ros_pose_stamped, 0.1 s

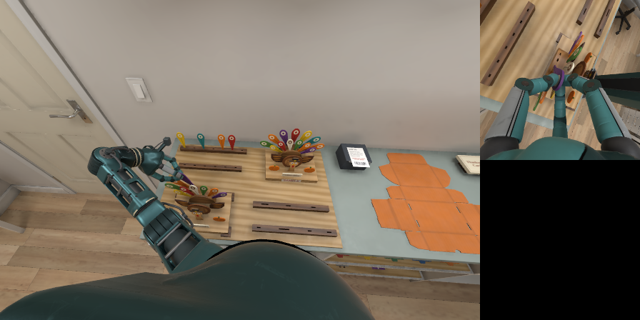R 376 367 199, 20 -57 -80, -96 -29 -2, 0, tips 0 -11 152, 6 3 150, -5 3 151. Base. Head 20 54. Camera 99 25 809, 56 20 -80, 34 -94 0
pose: {position: {x: 0.3764, y: 0.3667, z: 0.1985}, orientation: {x: 0.760, y: -0.566, z: 0.263, w: 0.181}}
gripper: {position: 0.0000}
thumb: {thumb_x: 0.0000, thumb_y: -0.0109, thumb_z: 0.1519}
index: {index_x: 0.0056, index_y: 0.0032, index_z: 0.1505}
middle: {middle_x: -0.0052, middle_y: 0.0030, middle_z: 0.1513}
base: {forward: 0.0000, left: 0.0000, turn_left: 0.000}
head: {pan: 0.348, tilt: 0.935}

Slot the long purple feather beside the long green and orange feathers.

pose: {position: {x: 0.3775, y: 0.3651, z: 0.1958}, orientation: {x: 0.762, y: -0.565, z: 0.257, w: 0.183}}
gripper: {position: 0.0403}
thumb: {thumb_x: 0.0000, thumb_y: 0.0210, thumb_z: 0.1286}
index: {index_x: -0.0272, index_y: -0.0159, index_z: 0.1167}
middle: {middle_x: 0.0278, middle_y: -0.0170, middle_z: 0.1183}
